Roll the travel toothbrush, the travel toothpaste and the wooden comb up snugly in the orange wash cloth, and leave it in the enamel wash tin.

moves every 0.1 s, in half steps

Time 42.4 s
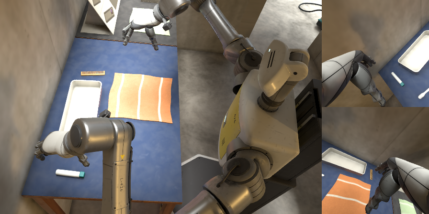C553 R494664446500600500403500522104t509490633i525612635m507613635r489613631e555645512 L447676331500600500597500477104t509510633i525388635m506387635r489387631e498683264

R502498499 L502498499
Ri499500500m500498500
Ri497500500m499479498r500489501
Ri494500500m498453484r499455493
Ri493500499m500441458r499436468
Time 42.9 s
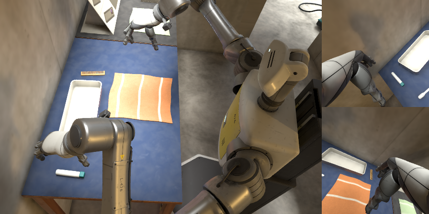C553 R494664446500600500403500522089t509490633i521612635m505578627r488584630e555645512 L447676331500600500597500477104t509510633i525388635m506387635r489387631e498683264

Rm501457454r500445443
Rm502481466r501474448
Rr501494475
Rm500498493r501499493
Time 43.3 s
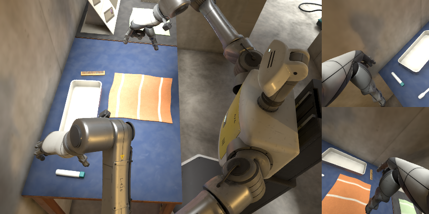C553 R494664446500600500403500522074t509490633i517612634m507547585r489543575e555645512 L447676331500600500597500477104t509510633i525388635m506387635r489387631e498683264

Rm500500495r501501497
R495506504500504500500t501505501i500491502e503498503
R480522515500514500500t501508501i499488502r500501498e504490498
R465538524500526500500t502511500i500486501e495500498
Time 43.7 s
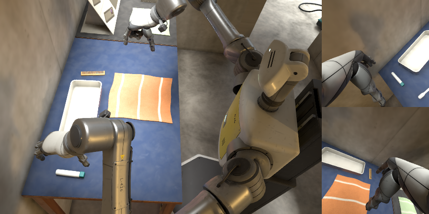C553 R490668448500600500404500530063t510496634i516603636m507547581r489544571e555644512 L448676331500600500597500477104t509510633i525388635m506387635r489387631e498683264

R452552530500534500500t502511500i500488499e482514495 L503498501
R443560534501538502500t502510499i500490495e471524489
R440564537501540502500t502509496i500490492
R440564537501540502500t502510493i499491490
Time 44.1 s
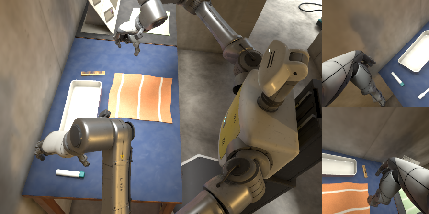C553 R478681455501600500417501555042t512509632i517588629m507547581r489544571e550648510 L447676331500600500597500477104t509510633i525388635m506387635r489387631e498683264

R440564537501540502500t503510490i500496495e463524479
R439566535501542502500t502507493i500496496e463510475
R439566535501542502500i500497498
R438564538501542502500t500502498i500497498
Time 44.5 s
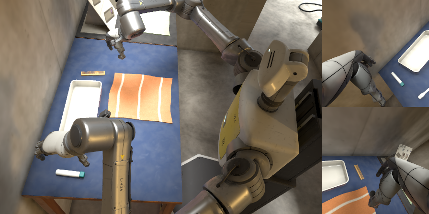C553 R464695463501600499437501578030t514518623i516582624m507547581r489543571e543652505 L448676331500600500597500477104t509510633i525388635m506387635r489387631e498683264

R439564540501540502500
R440564537503540501500t500502499
R440566537503542501500t500503502i501495499m500500499r500500499
R441562535501540502500t500499500i500499500r501500500
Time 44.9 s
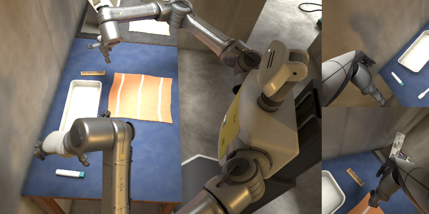C553 R450709472501600500464501593027t515520623i517579623m507547580r489543571e533659498 L447676331500600500597500477104t509510633i525388635m506387635r489387631e498683264

R448556531502536504500t500502500i500497500r501500500
R457548527502530504500t500500499i499503501r500500501
R466538522501524502500i500502500
R476526515501516502500
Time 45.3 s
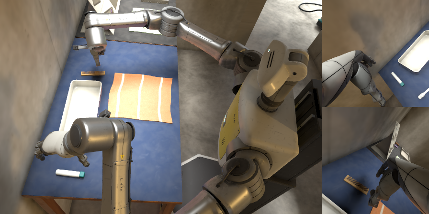C553 R441719477501600499484501599027t515520623i517581623m507547580r489543572e525664489 L447676331500600500597500477104t509510633i525388635m506387635r489387631e498683264

R490512507
R501502502501502502500
hold
hold
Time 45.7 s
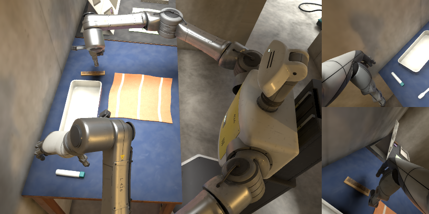C553 R440720477500600500486500599028t515520623i517581623m507547580r489544572e524665487 L447676331500600500597500477104t509510633i525388635m506387635r489387631e498683264

hold
hold
hold
R503496501
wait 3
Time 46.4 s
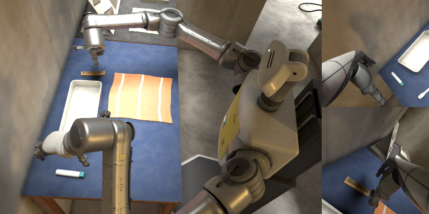C553 R440720478500600500486500599028t515520623i517581623m507547580r489544572e524665487 L447676331500600500597500477104t509510633i525388635m506387635r489387631e498683264

R494524501
R485550500
R478568501
R478570501
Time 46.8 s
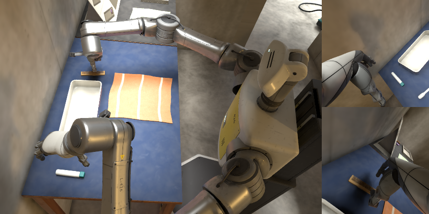C553 R436731478501600500486500599028t515520623i517581623m507547580r489544572e522670484 L447676331500600500597500477104t509510633i525388635m506387635r489387631e498683264

R485564500
R491554500
R496542502
R501534502
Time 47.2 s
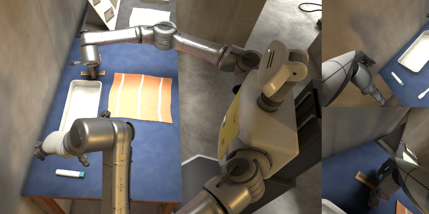C553 R434742478501600500486500599028t515520623i517581623m507547580r489544572e520676480 L447676331500600500597500477104t509510633i525388635m506387635r489387631e498683264

R502526499
R504518500
R503508501
hold
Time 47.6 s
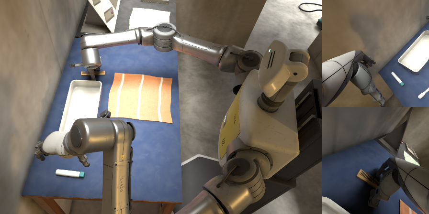C553 R434745477500600500486500599028t515520622i517581623m507547580r489544572e519678479 L448676331500600500597500477104t509510633i525388635m506387635r489387631e498683264

hold
R503502501t500502500i500499501
R503498501t501505500i500496501
hold
R504498500t501504500i501495500
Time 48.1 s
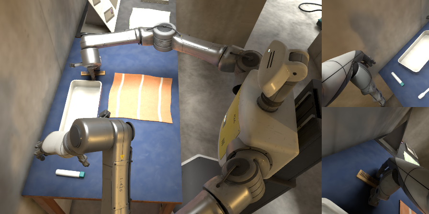C553 R433744478500600500486500599023t515524622i517580623m507547580r489544572e520678479 L447676331500600500597500477104t509510633i525388635m506387635r489387631e498683264

Rt501504500i501495500
Rt501504500i501495500
Rt500504500i500495500
Rt500504500i500495500
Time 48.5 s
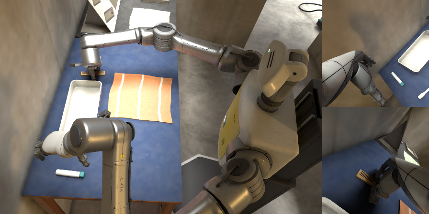C553 R434744478500600500486500599016t516528622i518574623m507547580r489544572e520678479 L447676331500600500597500477104t509510633i525388635m506387635r489387631e498683264

Rt500504500i500495500m500500501
Rt501504500i501495500
Rt500501500i500499500
Rt500503499i501496498m500500499r500500498
Rt500506498i501493497m500500496r500500497
Rt500506498r500500497
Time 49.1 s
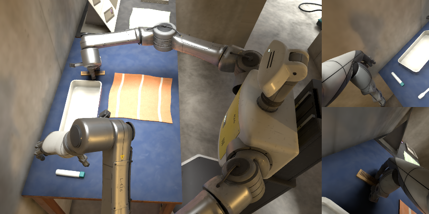C553 R434745478500600500486500599012t516531622i518571623m507547579r489544570e520678479 L447676331500600500597500477104t509510633i525388635m506387635r489387631e498683264

Rt501507498m500500496r500500497
Rt500507498m500500497r500500497
Rt500507498m500500497r500500497
R503488501t500506499m500500497r500500497
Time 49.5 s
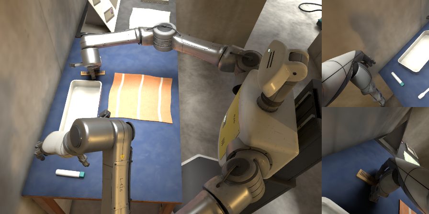C553 R434745478500600500486500599011t517531622i518571623m507547574r489544566e520678479 L447676331500600500597500477104t509510633i525388635m506387635r489387631e498683264

R503472501
R502454499t500506499m500500497r500501497e497486497
R502438499t501507498i501494499m500500497r500501497e497480499
R503426501
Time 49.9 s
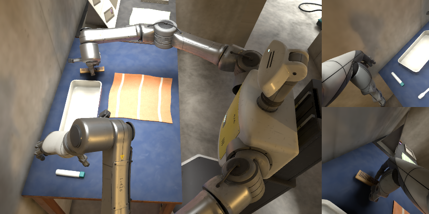C553 R433736477500600500486500599011t517531622i518570623m507547571r489544563e520674481 L447676331500600500597500477104t509510633i525388635m506387635r489387631e498683264

R505422502500498500500t501507498m500501498r500501498
R516426497500488500500
R534438494500474500500
R551456493500460500500t501508498m500501499r500501499
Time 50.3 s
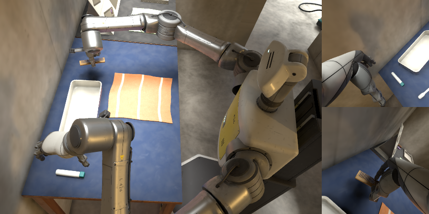C553 R437721477499600500476500597011t517531622i518569623m507548569r489545561e524666487 L447676331501600500597500477104t509510633i525388635m506387635r489387631e498684264

R560480491499452498500
R563494490499450498500
R563498490497448499500
R565500489497448499500
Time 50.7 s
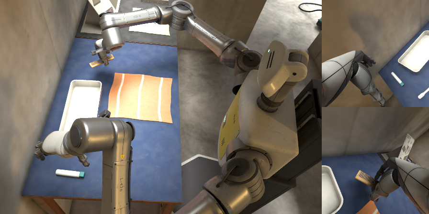C553 R450718475500600501443499582011t517532623i518569623m507549568r489546560e538663503 L447676331500600500597500477104t509510633i525388635m506387635r489387631e498684264

R564500487497448499500
R564500487499448498500
R564498487499448498500
R565500489497448499500
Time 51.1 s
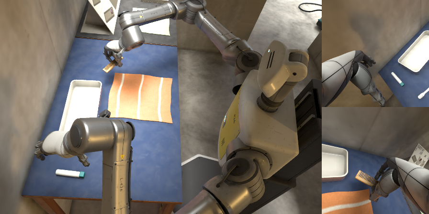C553 R463718472500600501416499554011t517532623i518569623m507549568r489546560e552662514 L448676331500600500597500477104t509510633i525388635m506387635r489387631e498684264

R565500489497448499500
R564500487497448499500
R562500488497448499500
R554516489497454499500
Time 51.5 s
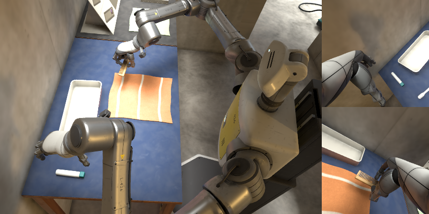C553 R477718470500600501402500519011t517532623i518569624m507549568r489546560e568660521 L448676331500600500597500477104t509510633i525388635m506387635r489387631e498684264

R542546492497464499500
R526560495497478499500
R513554499
R504534498
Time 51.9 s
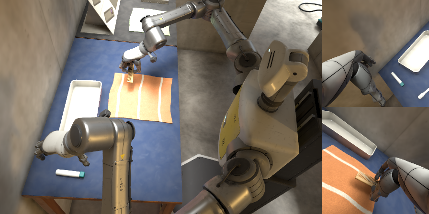C553 R483729469500600500400500501011t517532623i518569624m507549568r489546560e574664524 L447676331500600500597500477104t509510633i525388635m506387635r489387631e498684264

R502514499
hold
hold
hold
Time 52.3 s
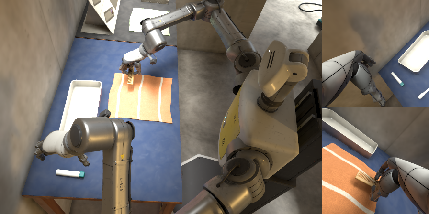C553 R483730469500600500400500501011t517532623i518569624m507549568r489546560e574665524 L448676331500600500597500477104t509510633i525388635m506387635r489387631e498684264

B496502500
B486507500
B472514500
B461521499
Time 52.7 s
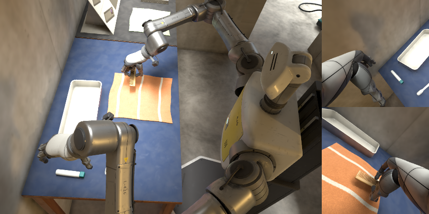C553 R487731465501600499400501501011t517532623i518569624m507549568r489546560e580665520 L452676328501600499597499477104t509510633i525388635m506387635r489387631e503683259

B454524499
B454524500
B460521500
B470515499
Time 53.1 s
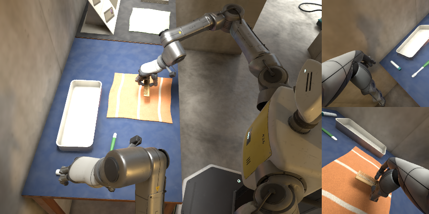C553 R505730450500600500400500501011t517532623i518569624m507549568r489546560e596665506 L470675312500600500597500477104t509510633i525388635m506387635r489387631e519684246

B484508499
hold
hold
hold
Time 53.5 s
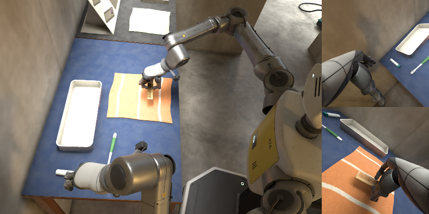C553 R507731448501600500400501502011t517532623i518569624m507549568r489546560e599666503 L471676311501600500597499477104t509510633i525388635m506387635r489387631e522684243

R507494497
hold
hold
hold
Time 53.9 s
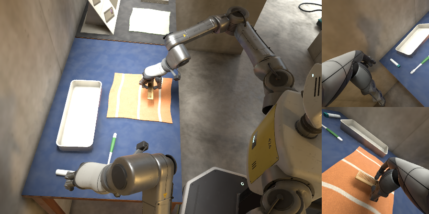C553 R508730448500600500400500502011t517532623i518569624m507549568r489546560e599665503 L472675310500600500597500477104t509510633i525388635m506387635r489387631e522684243

hold
hold
R501518497
R501540497
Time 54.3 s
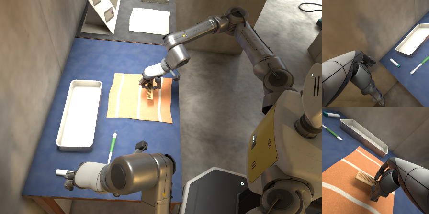C553 R508732448500600500400500502011t517532623i518569624m507549568r489546560e599666503 L472676310500600500597500477104t509510633i525388635m506387635r489387631e522684243

R499548498
R499542498501498502500
R499530498501498502500
R504522498
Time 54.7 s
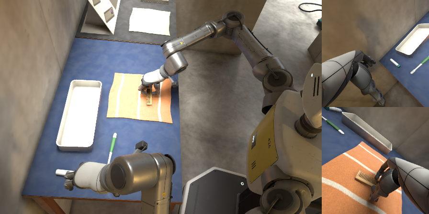C553 R507741447500600500400500501011t517532623i518569624m507549568r489546560e598671502 L472676311500600500597500477104t509510633i525388635m506387635r489387631e522684243

R504510498
R502502499t502508497i501495499
hold
hold
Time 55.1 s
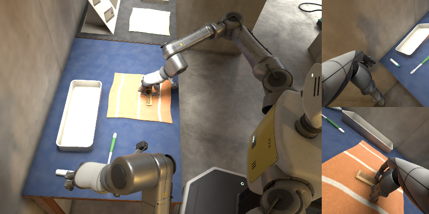C553 R507743447500600500400500501011t517532622i518570624m507549568r489546560e597672502 L472676310500600500597500477104t509510633i525388635m506387635r489387631e522684243

hold
Li499500500m500507500r500502500
Li496500500m499528494r499521500
Li493500500m499554474r499555485
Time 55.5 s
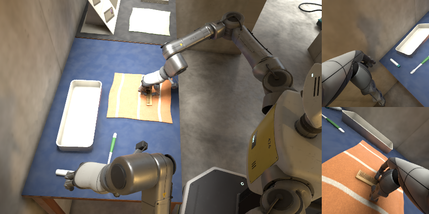C553 R507743447500600500400500501011t517532622i519570624m507549568r489546560e597672502 L472676310500600500597500477101t509510633i524387635m506397635r488392632e522684243

Li493500500m500556451r500564458
Lm501535457r501546444
Lm501512475r502517456
Lm501503492
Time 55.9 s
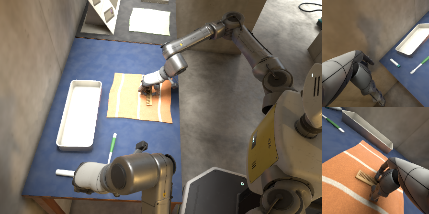C553 R507743447500600500400500501011t517532622i519570624m507549568r489546560e597672502 L472676310500600500597500477074t509510633i517388634m506452586r489457578e522684243

Lm500501494r501500493
Rt502506498i500495498 Lt500497501i499504501m500500495
Rt501503499i500498499 L501510513t501494501i499509502e501496497
Rt500499500i501500500 L501528532500498500500t502491501i500512501e500482496
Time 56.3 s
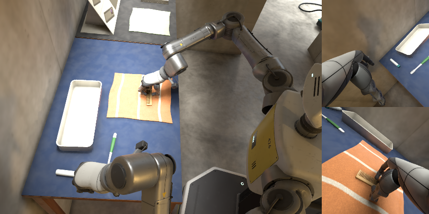C553 R507743447500600500400500501011t517532622i518570624m507549568r489546560e597672502 L472677312500600500597500477069t509508634i516392635m507453581r490457571e522683243

Ri500501500 L500544550499496498500t502490500i500512500e498472496
Rt500499500 L502554563501494497500t501491500i500510499e495468502
R502496499t500499500i500501500 L500562570501494497500t502491499i500509495e486478517
R502492499t500498500i500502500 L499566572502494499500t502490495i500510492e476506539
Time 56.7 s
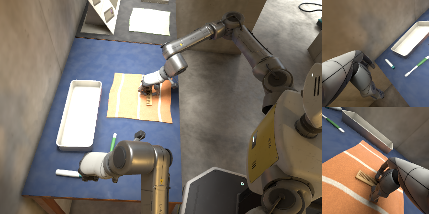C553 R507743447500600500400500501013t516531622i518572624m507549568r489546560e597672502 L472688324502600499598497481049t511495634i516407634m507453580r490457571e521677244

R502474499t499494500i499506500m500499502r500499502 L500568574502494499500t502490492i500510489e472530554
R502452499t499495500i499505499m500499506r500499505 L500566574501494497500t502490490i500510493
R503434501i499503499m500498508r500499506 L502568574501494497500t502490492i500504496
R502426504500502500500m500499508r500499506 L501566572502494499500t502491495i501504499
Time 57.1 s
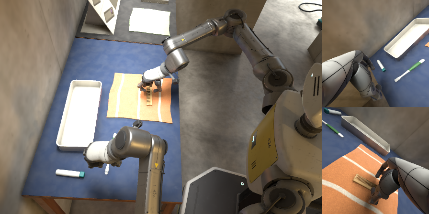C553 R507734447500600500400500501020t516526622i517577623m507547573r489545565e599667503 L471703340505600499599495486030t514482624i516419624m507453580r490457571e515684256

R503418516500504500500m500500506r500499505 L499566572500494500500t501494499
R504416533500506500500r500499505 L500566574500494500500t499496503i501510497m500500498r500499499
R506416548500508500500m500500502 L500562570500494500500t499506502i500501500m501500500r500499500
R506418554500508500500m500500501 L502556563501494497500t500503499i500500501m500500501
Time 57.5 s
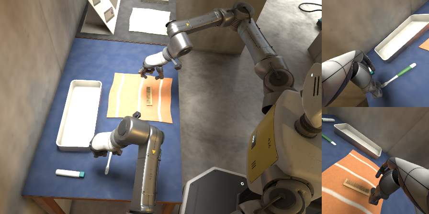C553 R508716454499600500400499505020t516525622i517577623m507547579r489544571e604659504 L470717356506600499599494490022t515477625i518426622m507453579r490456571e511693271

R506432548499506498500 L502546549t500501498m500500501
R504450533499506498500 L501534537500496500500t501497498
R503472516 L501520522t501496499
R502488505 L501508508t501490498i502510497m500500498r500500499
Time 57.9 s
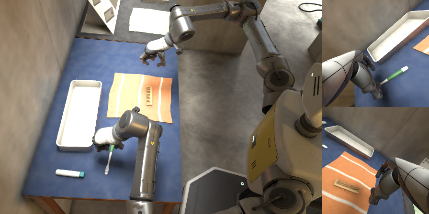C553 R508706462500600499400500509020t516525622i517577623m507547580r489544571e609654504 L470725365507600499599493493024t515478622i517422624m507453580r490456571e510697279

L502500499t500498500i500500499m500501500r500501500
Lm500500501
Lm500500501
R501498497
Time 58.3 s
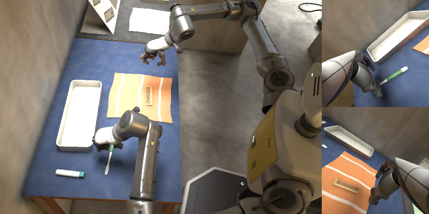C553 R508705463500600500400500509020t516525622i517577623m507547580r489544571e609654504 L470726365507600499600493493021t515475622i517423623m507453581r490457571e510698279

Li500500501
R500496496 L502498495
hold
hold
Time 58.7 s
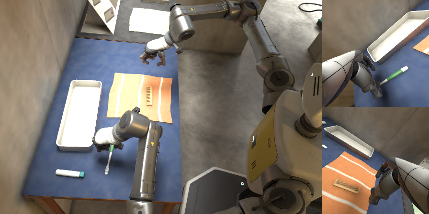C553 R508705462500600500400500509020t516525622i517577623m507547580r489544571e609654504 L470726365507600499600493493021t515476622i517423624m507453580r490457571e510698279

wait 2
R501498493498500501500
R501500482490502502500
R499498468478504501500
R496496456468506501500
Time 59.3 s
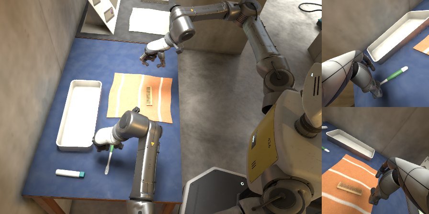C553 R508705459500600492401501511020t516525622i517577623m507547580r489544571e609655504 L470726365507600499600493493021t515476622i517423624m507453580r490457571e510698279

R493494444459508501500
R490486437448512501500e491516500
R487476431438518499500e492524501
R482462429429522498500e492530501
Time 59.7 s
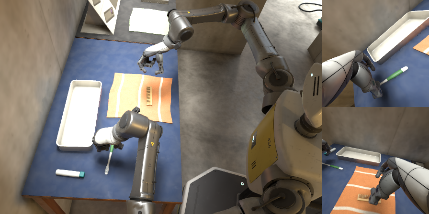C553 R505702444498590456402507519020t516525622i517577623m507547580r489544571e608659504 L470726365507600499600493493021t515476622i517423624m507453580r490457571e510698279

R476452436418526497500e497538503
R467438451410534494500e500544504
R458426470402540491500e499548503
R449420499394544488500e501550502
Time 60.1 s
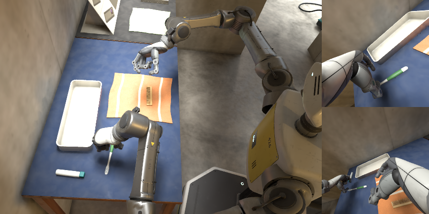C553 R498688432485546413409528531020t516525622i517577623m507547580r489544571e607666505 L470726365507600499600493493021t515476622i517423624m507453580r490457571e510697279

R440420533388550484500e503554501
R432430574381558478500e504558500 L502496499
R431452616377562474500e508564499 Le499494498
R436482653373566471500e514566498
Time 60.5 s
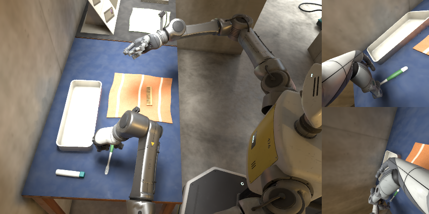C553 R482670447450474418430568522020t516525622i517577623m507547580r489544571e609677505 L470725365507600499600493493021t515476622i517423624m507453580r490457571e510697279

R451512675374568468500
R472532670376564467500
R498530639380552470500
R519518592384540470500e525510502
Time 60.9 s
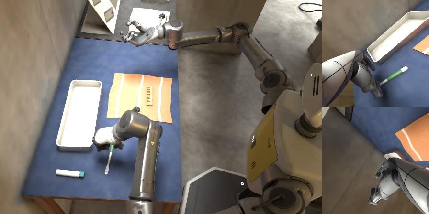C553 R474674484416447489451583476020t516525622i517577623m507547580r489544571e615686505 L470725365507600499600493493021t515476622i517423624m507453580r490457571e510697279

R530504543391528472500e528490505
R536506508397520469500e524482505
R539516498398520467500e524480505
R537532510398528462500e517480503
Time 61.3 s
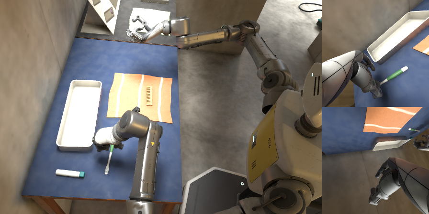C553 R480678492409480536459554426021t516525622i517577623m507547580r489544571e621682507 L470725365507600499600493493021t515476622i517423624m507453580r490457571e510697279

R536548543393542456500e508478503
R538556571392556454500e501482502
R543556577397564454500e489488500
R548548569406566456500e487494499
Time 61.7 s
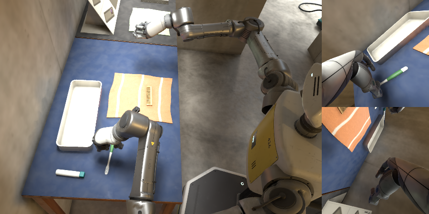C553 R489693507433547557438507422021t516525622i517577623m507547580r489544571e623678507 L470725365507600499600493493021t515476622i517423624m507453580r490457571e510697279

R550540550415564461500e487496499
R551532532424558466500e487500499
R549524518432552469500e487498499
R545516508439546470500e488500499
